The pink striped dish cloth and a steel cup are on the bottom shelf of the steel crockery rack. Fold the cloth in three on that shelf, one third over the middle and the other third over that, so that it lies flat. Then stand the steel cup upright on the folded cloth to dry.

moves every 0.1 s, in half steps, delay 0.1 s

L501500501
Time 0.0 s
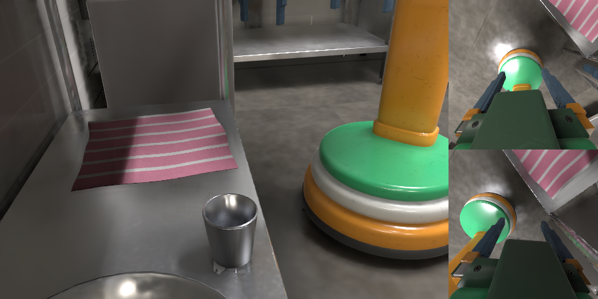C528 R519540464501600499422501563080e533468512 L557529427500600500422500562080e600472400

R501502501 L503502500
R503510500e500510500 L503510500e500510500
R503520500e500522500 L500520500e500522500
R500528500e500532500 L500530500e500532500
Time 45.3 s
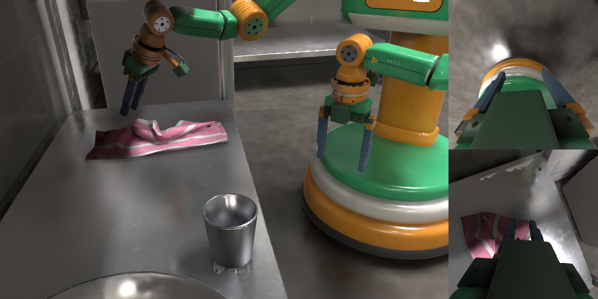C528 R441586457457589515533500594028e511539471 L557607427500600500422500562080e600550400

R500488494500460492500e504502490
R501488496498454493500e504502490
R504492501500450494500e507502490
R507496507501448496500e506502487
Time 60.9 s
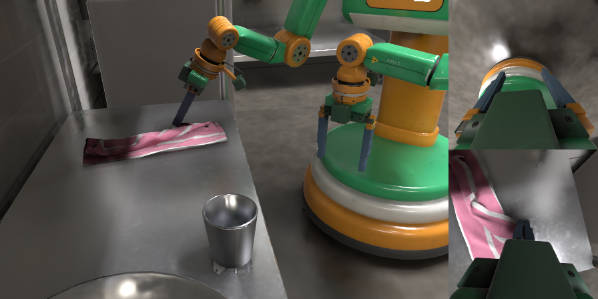C528 R468594455451587508517501598002e537558479 L557607427500600500422500562080e600550400

R521442476503500511500
R524456470502500515500
R528470466502502518500
R531482463502500518500
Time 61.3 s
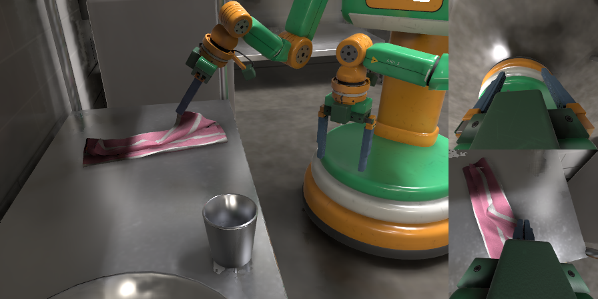C528 R472584450444582509517500599002e538559476 L557607427500600500422500562080e600550400

R532492462502500518500
R531502463504500517500
R531512463502500518500
R529524464502500518500
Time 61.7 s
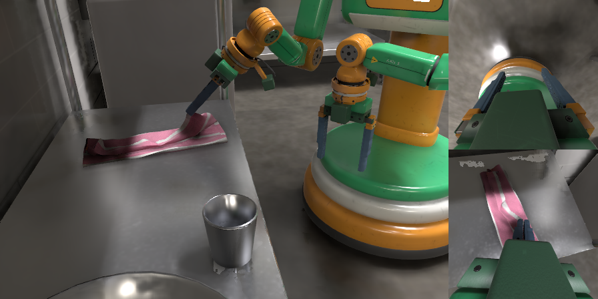C528 R480582441432572512518500598002e546560473 L557607427500600500422500562080e600550400

R524540470504498514500
R519548479502498510500e513502506
R511532491
R504512498
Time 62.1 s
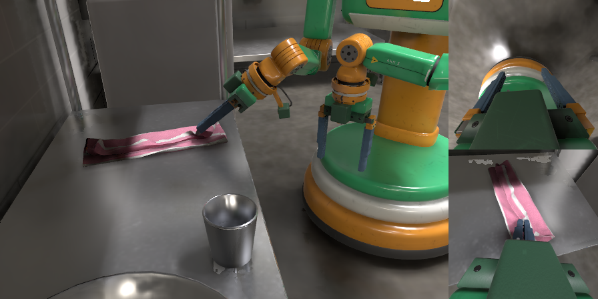C528 R484590435425565513518500598002e550561473 L557607427500600500422500562080e600550400

hold
R500500500
hold
hold
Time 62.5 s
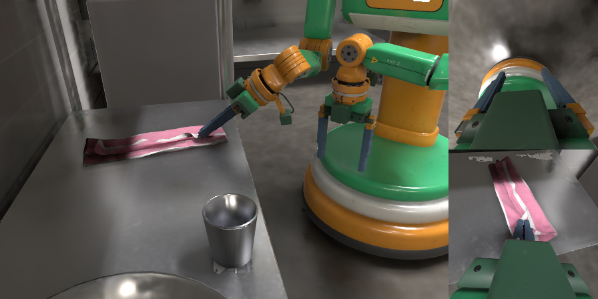C528 R485591435425565513517500598002e550561473 L557607427500600500422500562080e600550400

R503496494500500500512
R504492490500500500520
R504484490
R500474494500498500495
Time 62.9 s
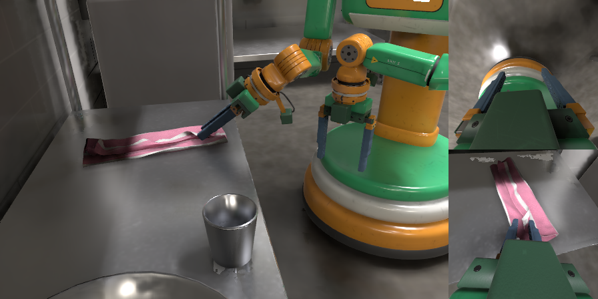C528 R485590434425565513517500598022e550560472 L557607427500600500422500562080e600550400

R479470505500488494500
R455470514499478486495
R444476517499474483500
R443484516499474486496
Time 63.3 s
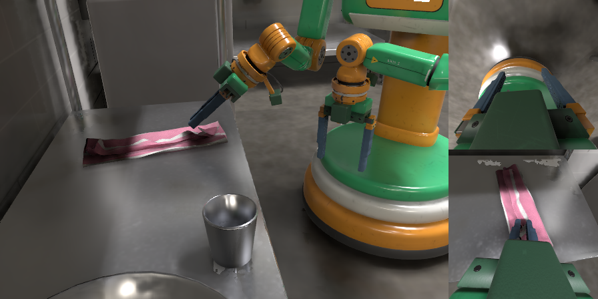C528 R479584435429571504506500600012e546560473 L557607427500600500422500562080e600550400

R440494516498472487500
R438502515496472486494
R436508515495474485500
R440512513495476485500
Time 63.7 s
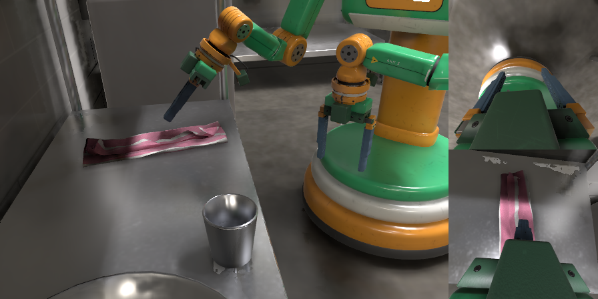C528 R465584438439578488485503599000e535558479 L557607427500600500422500562080e600550400

R464508508497484492500
R489502503
hold
hold
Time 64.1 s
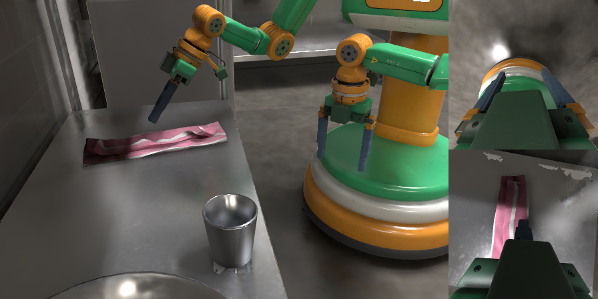C528 R458585440445581481475506597000e528554482 L557607427500600500422500562080e600550400

hold
hold
R496516496
R491534492
R494538492
